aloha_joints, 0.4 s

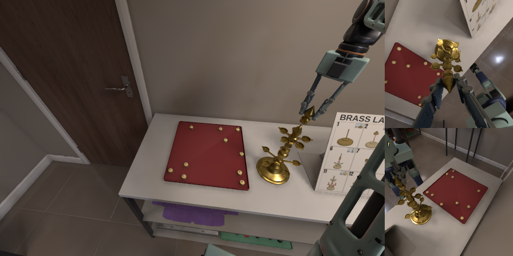R joints 17 33 18 63 -6 95 -156, 555 -41 378, -16 7 -99, -41 -91 0, 30. Torso joints 407. Camera -4 166 727, 66 27 -70, 38 -93 0
[0.288, 0.574, 0.317, 1.097, -0.099, 1.652, -2.721, 0.22, 0.407]

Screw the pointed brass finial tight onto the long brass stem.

[0.290, 0.586, 0.317, 1.106, -0.098, 1.642, -2.722, 0.00, 0.407]
